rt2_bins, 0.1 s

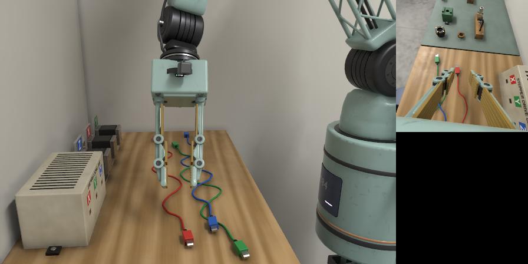R 574 229 118, 4 56 -83, 100 -6 1, 45. Base. Camera 598 881 413, -9 -95 -30, -100 9 0

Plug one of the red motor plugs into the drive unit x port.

0 127 130 120 127 126 139 190 128 128 128
